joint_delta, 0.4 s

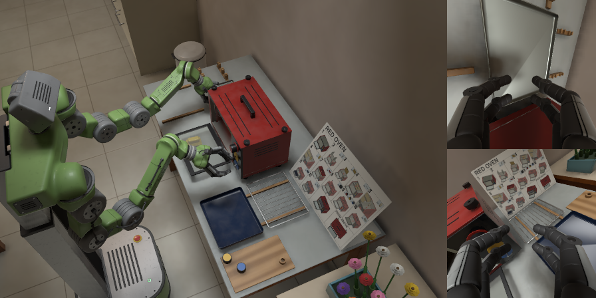R joints -26 -14 66 79 109 102 -66, 611 -112 195, 79 -31 -52, -52 -79 -31, 39, tips 18 -27 147, 18 27 146, -18 27 146, -18 -27 147. L joints 20 41 23 48 161 97 -49, 753 397 85, 53 0 -85, 85 0 53, 34, tips 18 25 147, 18 -25 146, -18 -24 146, -18 24 147. Torso joints 574. Base. Camera 296 -1008 1442, 21 60 -77, 93 -37 -5

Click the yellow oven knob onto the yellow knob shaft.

R668728636131410986370499t500499500i500500500m500500500r500500500 L500499501502499502499499t500500500i500500500m500500500r500500500 B500500500
